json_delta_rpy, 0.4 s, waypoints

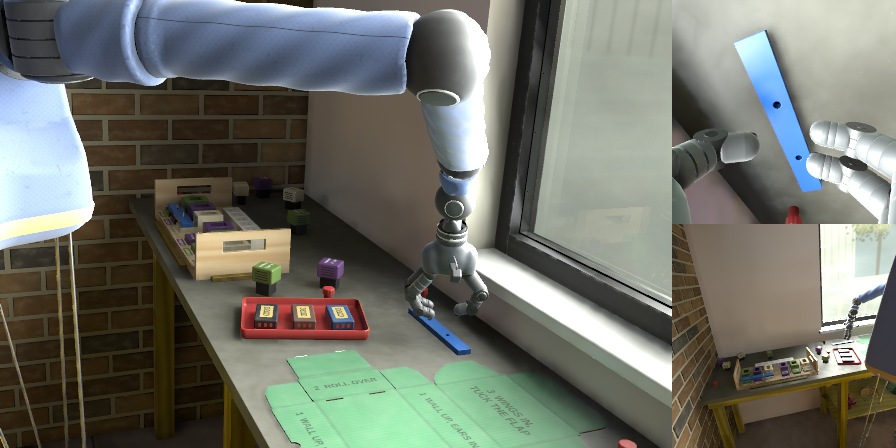R 752 -510 914, 20 13 -97, -67 75 -4, 40, tips 0 -32 159, 15 30 160, -15 31 161. Base. Camera -478 -1319 1518, 71 65 -28, 69 -72 6

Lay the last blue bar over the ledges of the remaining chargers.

{"arm": {"position": {"x": -4.1, "y": -17.9, "z": -8.8}, "rotation": {"roll": -6.1, "pitch": 12.3, "yaw": 22.4}, "thumb": {"thumb_x": 0.0, "thumb_y": -0.2, "thumb_z": -0.1}, "index": {"index_x": 0.0, "index_y": -0.3, "index_z": 0.1}, "middle": {"middle_x": 0.0, "middle_y": -0.1, "middle_z": 0.1}}}
